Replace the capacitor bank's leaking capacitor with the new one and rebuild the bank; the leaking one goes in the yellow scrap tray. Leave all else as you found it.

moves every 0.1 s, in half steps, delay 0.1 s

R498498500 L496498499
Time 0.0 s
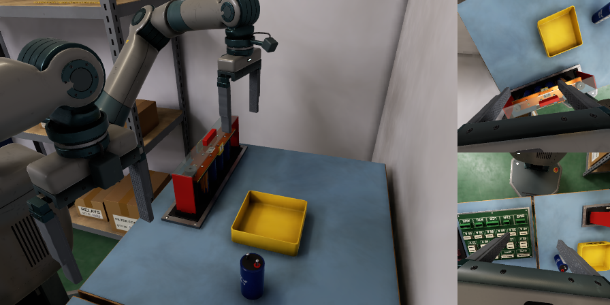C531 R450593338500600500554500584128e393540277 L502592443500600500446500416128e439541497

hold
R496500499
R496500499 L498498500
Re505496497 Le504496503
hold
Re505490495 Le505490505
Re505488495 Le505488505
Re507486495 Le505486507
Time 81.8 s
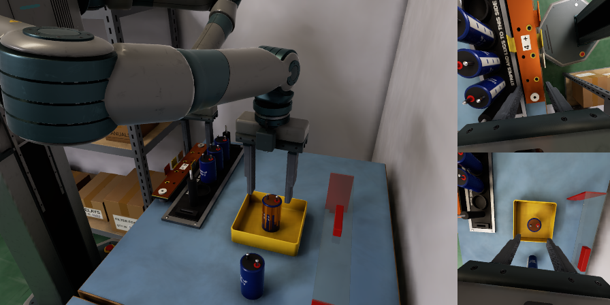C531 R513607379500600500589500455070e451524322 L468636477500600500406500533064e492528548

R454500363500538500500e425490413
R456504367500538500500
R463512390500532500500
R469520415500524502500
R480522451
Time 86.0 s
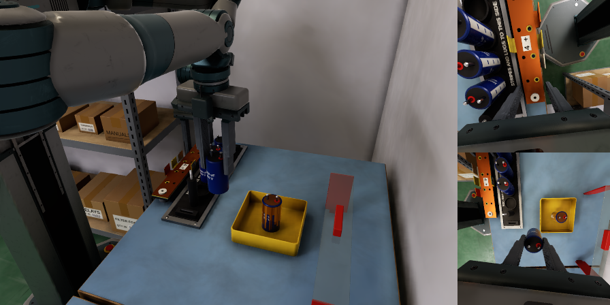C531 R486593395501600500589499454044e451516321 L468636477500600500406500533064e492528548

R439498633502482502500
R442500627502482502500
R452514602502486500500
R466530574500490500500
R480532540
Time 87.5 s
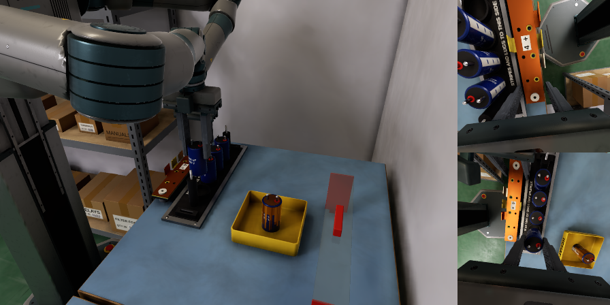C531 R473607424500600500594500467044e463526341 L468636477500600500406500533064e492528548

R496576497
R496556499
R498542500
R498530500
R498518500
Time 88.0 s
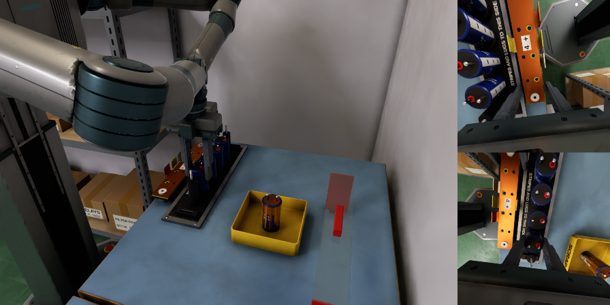C531 R473623424500600500594500467044e462537342 L468636477500600500406500533064e492528548

hold
hold
hold
R498500500500500500516
hold
hold
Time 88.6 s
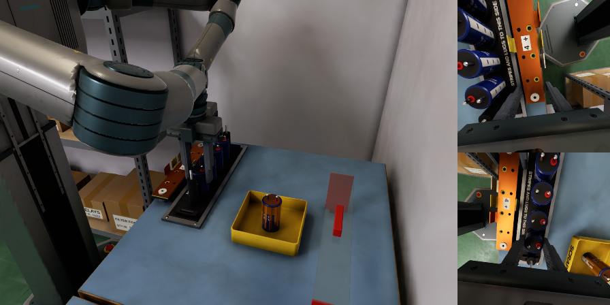C531 R473624424500600500594500467060e461538343 L468636477500600500406500533064e492528548

hold
R496486497
R496460497
R496428499
R492396499
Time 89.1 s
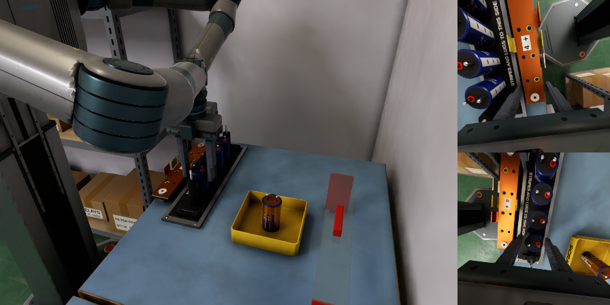C531 R473619424500600500594500467060e462535342 L468636477500600500406500533064e492528548

R468396500
R429420502e505452493
R394466506500500500504
R378508506
R393552503
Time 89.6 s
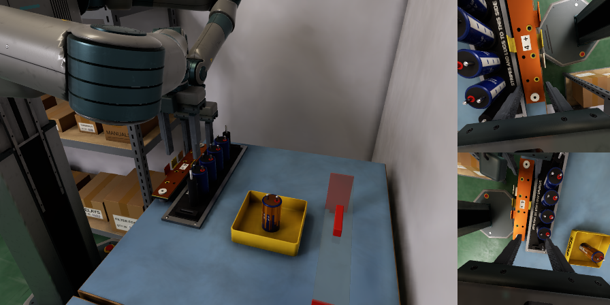C531 R462605425501600500594499467064e463527341 L468636477500600500406500533064e492528548

R427590502
R460606501
R482600500e482572502
R492574499e486548500
R496546499e492526499
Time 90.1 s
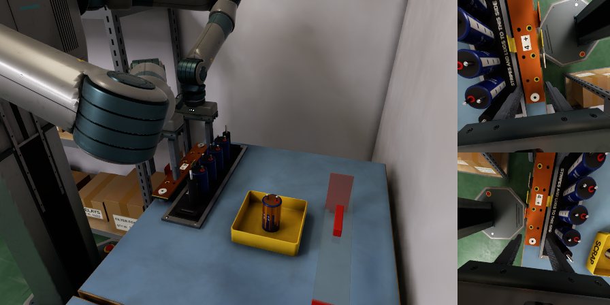C531 R450624426500600500594500467064e460543343 L468636477500600500406500533064e492528548

R498522500
R498508500
hold
hold
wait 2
R498514498 L498498500
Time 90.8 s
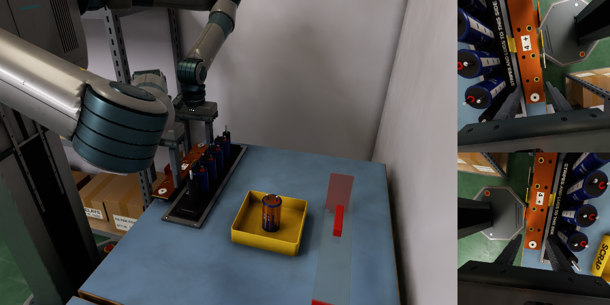C531 R450627426500600500594500467064e460544343 L468636477500600500406500533064e492528548

R498530498
R496542497
R498542498 L498498500
R498530500
R498520500
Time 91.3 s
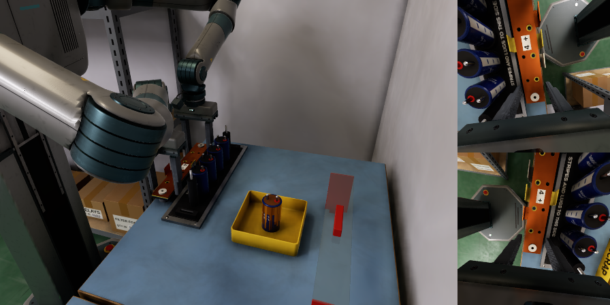C531 R450635426500600500594500467064e458549343 L468636477500600500406500533064e492528548

hold
hold
hold
R496498497500500500460 L498498500500500500460
R496498497500500500460 L498498500500500500460
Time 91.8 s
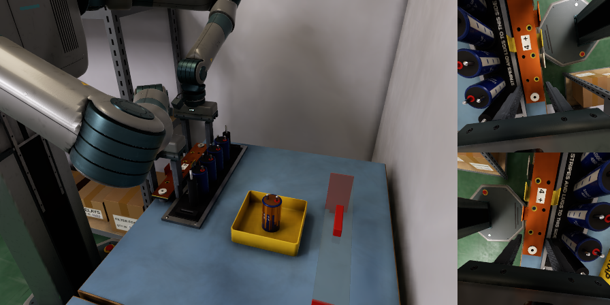C531 R450636426500600500594500467062e458550344 L468636477500600500406500533064e492528548

R498498498500500500460 L498498500500500500460
R498498498500500500490 L498498500500500500490
R498494498500500500490 L498494500500500500490
R498474498500500500490 L498474500500500500490
R496448497 L498448500
R498416500 L498416500
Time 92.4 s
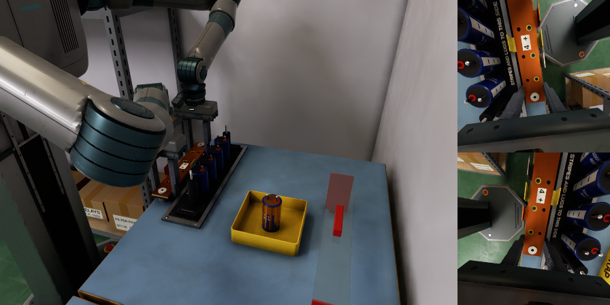C531 R450633426500600500594500467048e458548343 L468633477500600500406500533048e492526548

R498394500e521428493 L498394500
R500380498e521418493 L500380500
R505378497e520410489 L505378497
R528392488 L528390490
R555412479 L555410479e497422495
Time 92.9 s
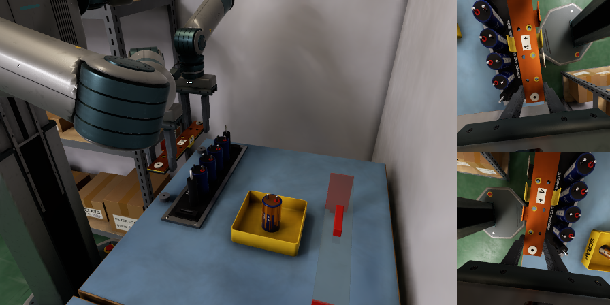C531 R452610425500600500594500467048e462532342 L470611477500600500406500533048e491509552

R583442469 L583442469e502444486
R598472463 L600472463e509464477
R589502466 L591502468
R570520473 L570520475
R540526485 L538524487
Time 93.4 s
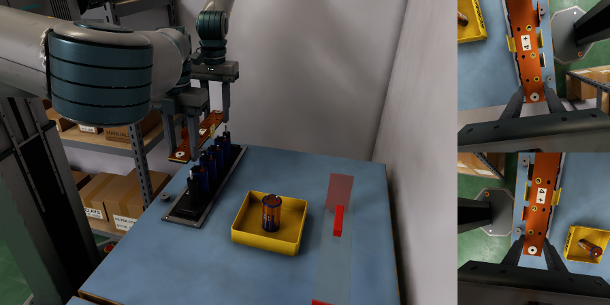C531 R469605419499600500594501467048e460525336 L487605471499600500406499533048e492503548

R517518492 L517518494
hold
R498502500
hold
hold
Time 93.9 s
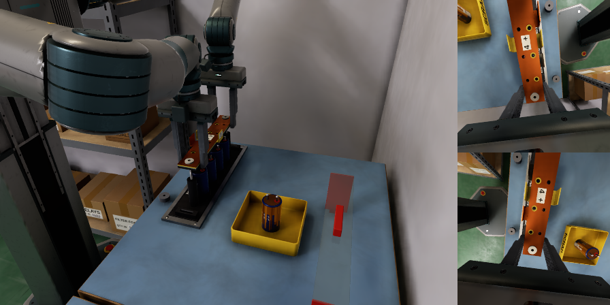C531 R471608418500600500594500467048e460527335 L490608470500600500406500533048e493504547

hold
hold
R496504497 L496504499
R496512497 L498512500
R498518498 L498518500
R498520498 L498520500
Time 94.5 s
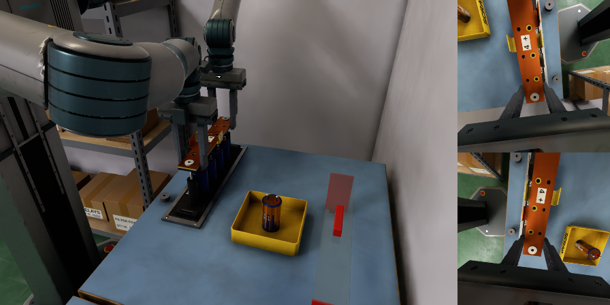C531 R471609418500600500594500467048e460528335 L490609470500600500406500533048e493505546

R498522500 L498522500
R498524500 L498524500
R496528499 L498528500
R496528499 L496528499
R498522500 L496522499
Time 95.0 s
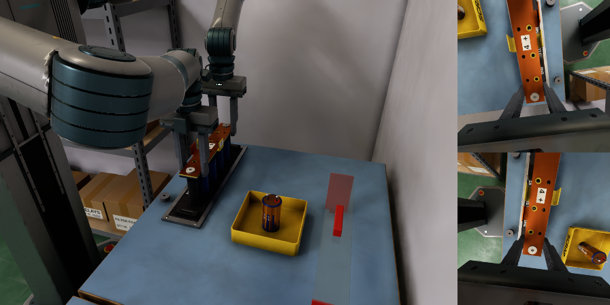C531 R471615418500600500594500467048e459531336 L490615470500600500406500533048e494509546

R498514500 L498514500
hold
hold
hold
hold
R498500498
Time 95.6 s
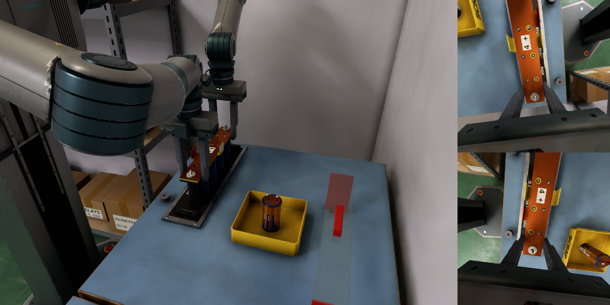C531 R472618418500600500594500467048e459533336 L490618470500600500406500533048e494511545

R498502498
hold
hold
R498502498502500500514 L498500500500500500514
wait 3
R498484500 L496482499
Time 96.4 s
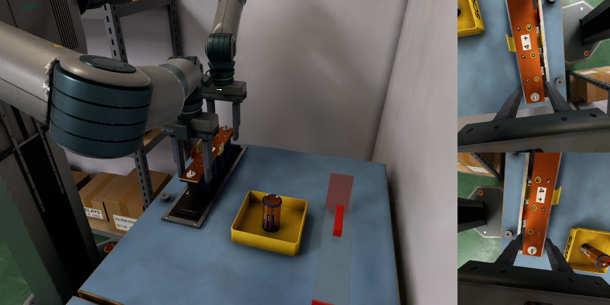C531 R472618418500600500594500467062e458534336 L490618470500600500406500533062e494511545

R496458499 L496458499
R490432501500490500500 L492432503500490498500e493458507
R477412503500470500500e510434497 L481414509500470500500e487446520
R459422504500440500500 L463422519500440500500
R438448508498410500500 L445450531500410500500
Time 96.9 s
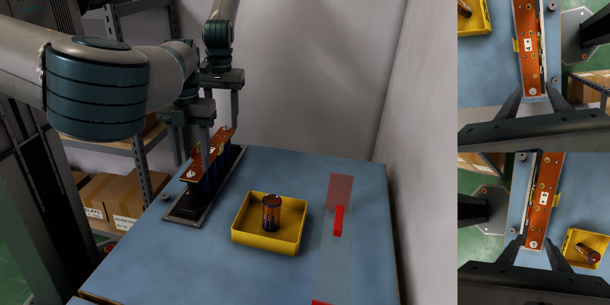C531 R469606418500600501598500481062e460525335 L488606471500600500402500519062e492504549

R422482510498388500500 L430482539500390500500
R416500511500378500500 L426502542500378500500e480526540
R420522509500374500500 L428522541500374502500e481542536
R428548508500376502500e509518521 L435546535500374502500e486560530
R443580506500386502484e507538523 L448578525500384502484e491580519
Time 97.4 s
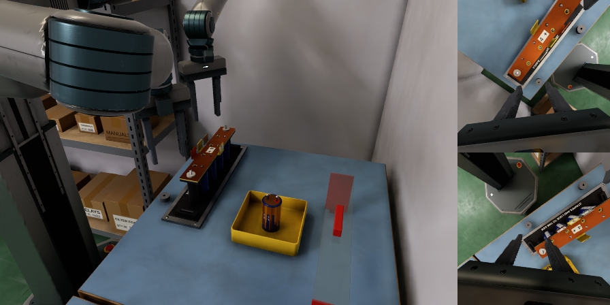C531 R453607421501600500580499560062e462523338 L474607480500600500420500440062e488509558

R465608503500404502500e503552521 L468606516500402500500
R482616500500426500500e498562518 L483616508500424500500
R492606499500444500500 L494606501500446500500
R494578497500462500500 L496578499500464500500
R496548497500478500500 L496546499500478500500
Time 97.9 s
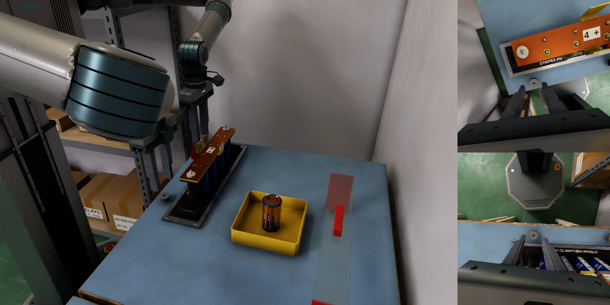C531 R449628421500600500537500593046e462534342 L470628482500600500462500408046e487527558

L496522499
R498506500
hold
hold
hold
R496514499 L498512498
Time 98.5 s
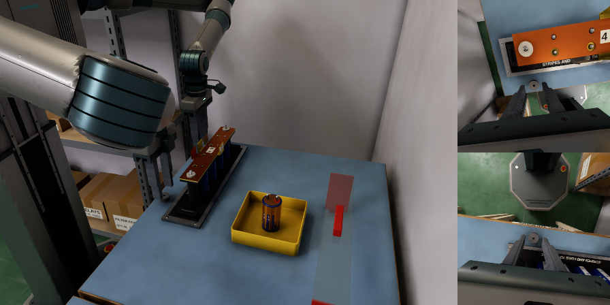C531 R449631421500600500534500594046e462536342 L470631482500600500466500406046e486530558

R496528497 L498526498
R496536497 L496534497
R498534498 L496534497
R498522500 L496524497
R498514500
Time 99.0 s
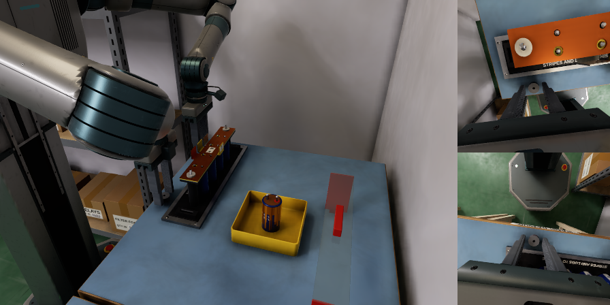C531 R449637421499600500534500594046e461540343 L470637482500600500466500406046e486534557

R498504500 L498504500
R498500500500500498460 L498500500500500500460
R498498500500500498460 L498500500500500500460
R498498500500500498466 L498498500500500500463
hold
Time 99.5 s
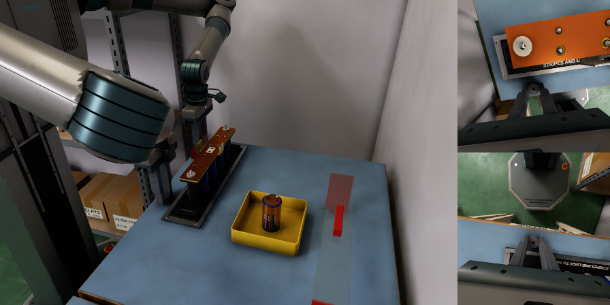C531 R449638421500600500534500594029e461541343 L470637482500600500466500406028e486534557

R498494498500498500500 L498494500500498500500
R498474498500490500500 L498472498500490498500
R498444498500476500500 L498444498500478498500
R496408499500452500500 L496408497500454500500e498458516
R498380500500430500500 L498382500500432500500e497442522
R500364500500410502500 L500364498500412500500e497434524
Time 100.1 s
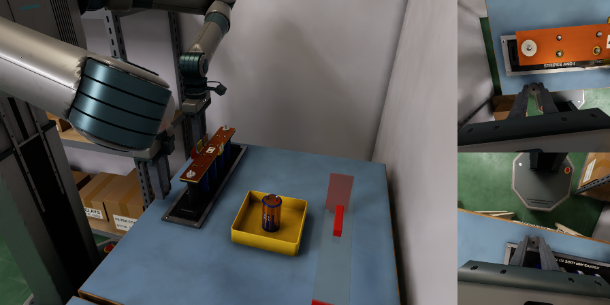C531 R449631421501600500522500597029e462534343 L470630482500600500477500403028e486531559

R506362497500400502500 L506364497500402500500e495436520
R524384489500392502500 L523384491500396502500e499442510
R543410482500390500500 L545410484500392502500
R562444474500390500500 L566442475500392500500
R579468470500392500500e483442479 L583468469500392500500
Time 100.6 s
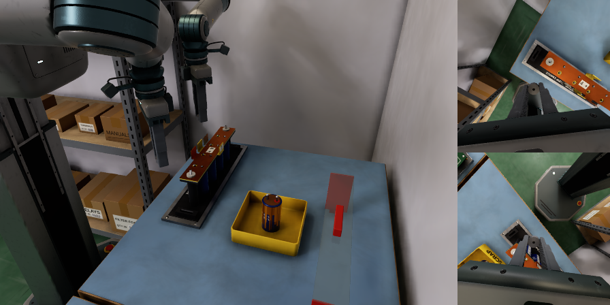C531 R454604419500600500447500585029e463503341 L475604480500600500551500414028e485518562

R585492469500398500500 L587490468500400500500
R574512474500414498500 L576510472500418500500
R555522479500436498500 L555520481500440498500
R530520488 L530520488500466498500
R513514494498482498500 L513512494
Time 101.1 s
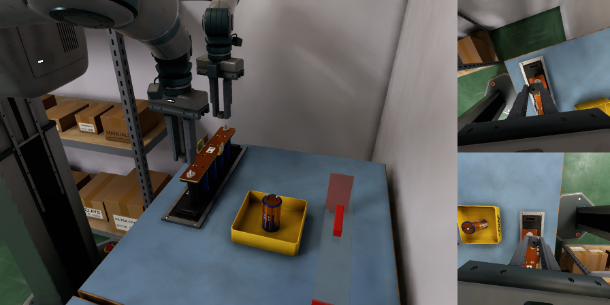C531 R469604414499600501408499538029e461500338 L490604475500600500591501459028e488519557

L502506498
R498502500
hold
hold
R498510498 L498510498
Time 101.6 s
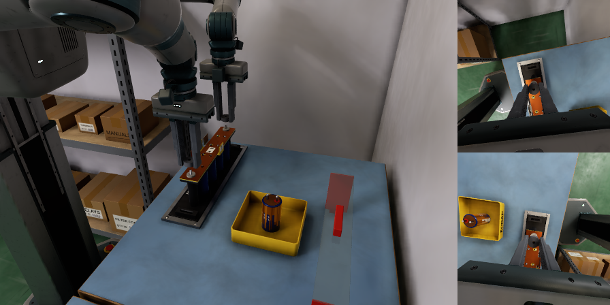C531 R470606414500600500406500534029e462500338 L491605474500600500593500462028e488520557

R498520498 L498520498
R496526497 L496526497
R498524500 L498524500
R498518500 L496518499
R498512500500508500500 L498512500500506500500
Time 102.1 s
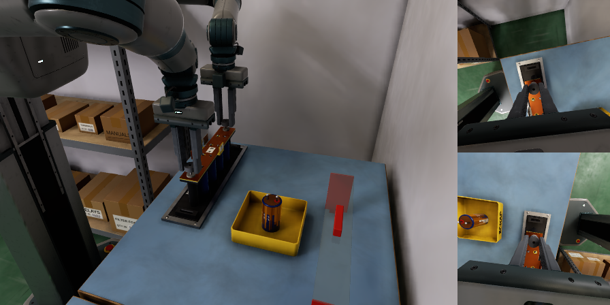C531 R470610414500600500406500534029e462504339 L491610474500600500593500462028e488523557

R496506499502548500500 L498506500500546500500e503496496
R498502500502592500500 L498500500500592500500
R498500500500628500500e495522489 L498500500500628500500e505480493
R498500500500642500500 L498500500500642500500
R498500500500648500500 L498500500500646500500e508476489
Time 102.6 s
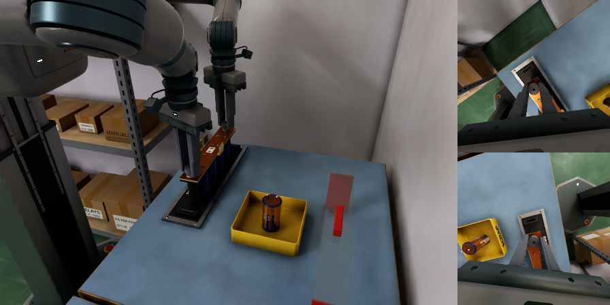C531 R470611414500600500443500582029e462507337 L491611474500600500554500416027e488521556

R498500500502648500500 L496500499500648498500
R498500498502648500500e493526489 L496500499500650498500
R498500498500648500500 L496500499500650500500
R498500498500650500500 L496500499500650500500
R498500498500650498500 L498500502500648500500e505478493
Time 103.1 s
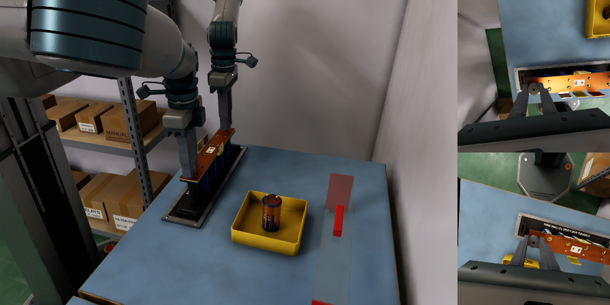C531 R470611414500600500533500594029e461512336 L491611474500600500463500407027e489517555

R498500498500650498500 L498500502500648498500
R498500498500648500500e492534487 L498500502500648498500
R498500498500648500500 L498500502500648498500
R498500498500648500500e492528487 L498500502500648500500
R498500498500650500500 L498500502502648500500e505480491
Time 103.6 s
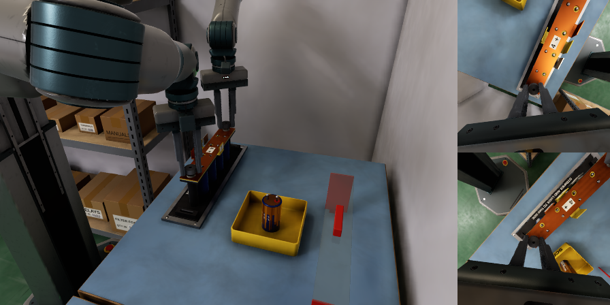C531 R470611414500600500599500517029e460518334 L491611474500600499401500487027e490512553

R496500497500650500500 L498500502502650498500
R496502497500650500500 L498500502500650498500e506478487
R496502497500648500500 L500500502500650498500
R496500497500648500500 L500500502500648498500
R496500497500648500500e491534493 L500500502500648498500
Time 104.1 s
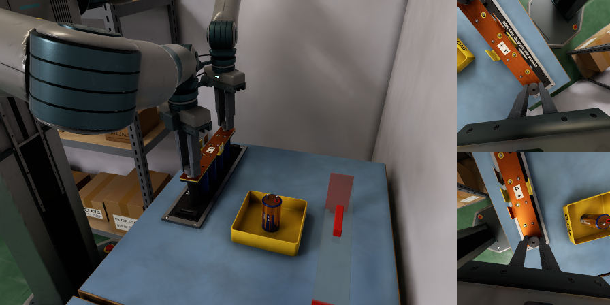C531 R470611414500600500563500422029e458525332 L491611474500600500441500580027e491508551

R496500497500650500500 L500500502500648498500e504480486
R496502497500650500500 L500500500500648498500
R496502497500648500500 L500500500500648498500
R496502497500648500500 L500500500500650498500e504482486
R496502499500648500500e490538499 L500500500500650498500
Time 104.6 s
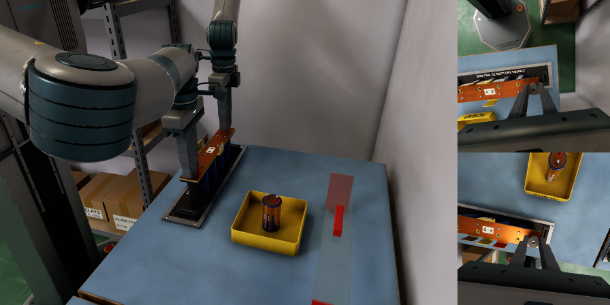C531 R470611414500600500453500412029e456534331 L491611474500600500550500586027e492503549

R496500499500642500500 L500500500500642498500
R496500499500602500500 L500500500500602500500
R496500499500556500500
hold
R496500499500506500500
